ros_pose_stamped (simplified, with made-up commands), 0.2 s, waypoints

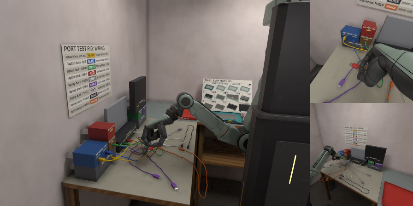R -68 517 102, -40 1 -92, 16 98 -6, 0, tips 22 46 129, 25 64 131, 8 54 76, -13 51 68. Base. Camera -871 313 545, 94 23 -27, 24 -97 1
pose: {position: {x: -0.0677, y: 0.5172, z: 0.1015}, orientation: {x: -0.086, y: -0.975, z: 0.013, w: 0.206}}
gripper: {position: 0.0000}
thumb: {thumb_x: 0.0220, thumb_y: 0.0465, thumb_z: 0.1290}
index: {index_x: 0.0248, index_y: 0.0644, index_z: 0.1312}
middle: {middle_x: 0.0085, middle_y: 0.0542, middle_z: 0.0759}
ring: {ring_x: -0.0135, ring_y: 0.0513, ring_z: 0.0679}
base: {forward: 0.0000, left: 0.0000, turn_left: 0.000}

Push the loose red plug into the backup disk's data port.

pose: {position: {x: -0.0687, y: 0.5410, z: 0.1113}, orientation: {x: -0.212, y: -0.956, z: -0.017, w: 0.202}}
thumb: {thumb_x: 0.0233, thumb_y: 0.0563, thumb_z: 0.1239}
index: {index_x: 0.0265, index_y: 0.0545, index_z: 0.1253}
ring: {ring_x: -0.0135, ring_y: 0.0513, ring_z: 0.0678}
base: {forward: 0.0001, left: 0.0000, turn_left: 0.000}
